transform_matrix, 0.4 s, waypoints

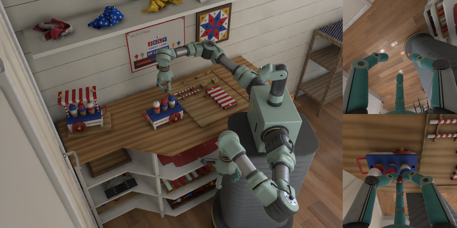R 548 -372 218, -1 0 -100, -100 5 1, 13, tips 0 -14 146, 12 7 146, -13 7 146. L 304 337 278, 0 0 -100, 42 -91 0, 60, tips 0 38 147, 33 -18 146, -33 -19 147. Base. Camera 496 1109 1395, 1 -73 -68, -100 2 -4
right matrix: -0.051 -0.999 -0.005 0.548 -0.999 0.051 0.003 -0.372 -0.002 0.005 -1.000 0.218; gripper: 0.013; thumb: 0.000 -0.014 0.146; index: 0.012 0.007 0.146; middle: -0.013 0.007 0.146
left matrix: 0.905 0.425 0.001 0.304 0.425 -0.905 -0.001 0.337 0.001 0.002 -1.000 0.278; gripper: 0.060; thumb: 0.000 0.038 0.147; index: 0.033 -0.018 0.146; middle: -0.033 -0.019 0.147
base: 0.000 0.000 0.000

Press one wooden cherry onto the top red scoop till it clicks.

right matrix: -0.055 -0.998 -0.002 0.565 -0.998 0.055 -0.003 -0.336 0.003 0.002 -1.000 0.220; gripper: 0.000; thumb: 0.000 -0.002 0.139; index: -0.003 -0.001 0.137; middle: 0.003 0.000 0.137
left matrix: 0.908 0.418 0.000 0.304 0.418 -0.908 0.000 0.337 0.000 0.000 -1.000 0.278; thumb: 0.000 0.038 0.146; index: 0.033 -0.019 0.147
